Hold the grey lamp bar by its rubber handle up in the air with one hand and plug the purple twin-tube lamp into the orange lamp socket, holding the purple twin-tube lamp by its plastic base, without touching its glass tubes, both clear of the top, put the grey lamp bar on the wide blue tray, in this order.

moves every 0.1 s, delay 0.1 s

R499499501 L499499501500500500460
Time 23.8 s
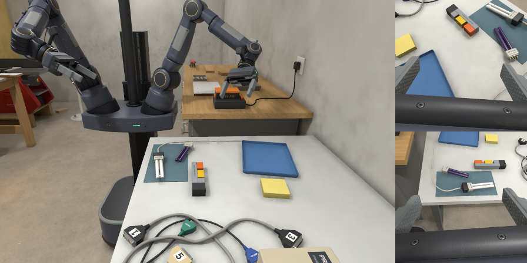C524 R408541464586550495502487401110e341482538 L538562483463563431422520560110e499484553

L497500497500502497460
L494501490499506492460
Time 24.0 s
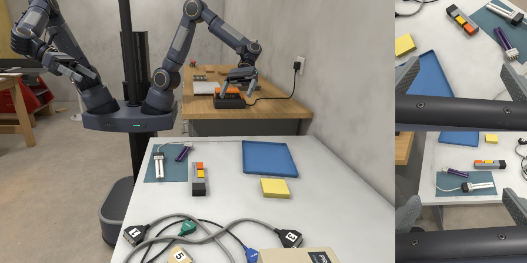C524 R408541464586550495502487401110e341482538 L538562483464563431423520560110e499484553

L492502485499509488500
L492503483499510487500
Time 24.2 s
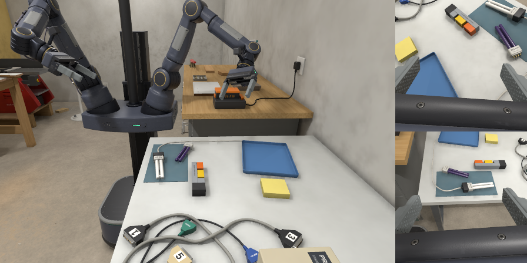C524 R408541464586550495502487401110e341482538 L536563480464565433428526564110e499484553

L491502482499511486500
L491503482500511486500
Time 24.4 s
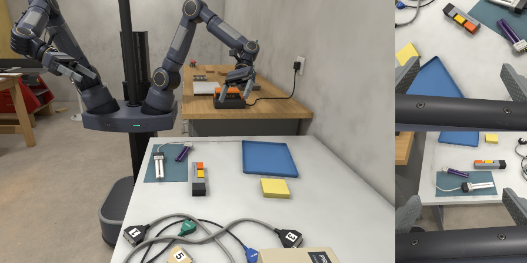C524 R408541464586550495502487401110e341482538 L535564475466568435436534569110e499484552

L491503483500511486460
L491503482500512487469
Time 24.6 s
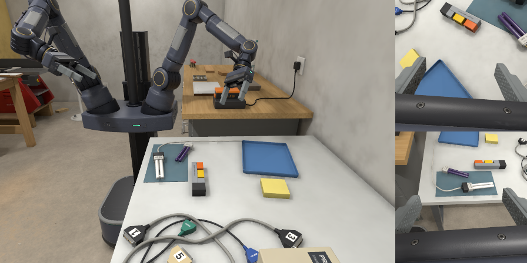C524 R408541464586550495502487401110e341482538 L533565471468572438447540574086e499484552

L491502482500512487500
L490503481500513487500
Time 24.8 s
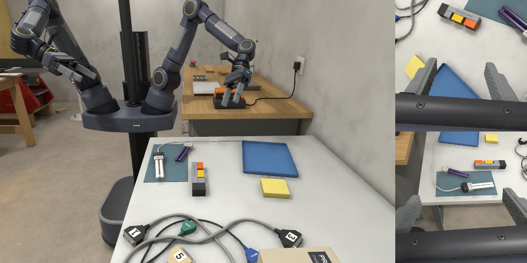C524 R408541464586550495502487401110e341482538 L531566467469575441458544579062e499485551

L490503482500513487500
L491503482500513488500
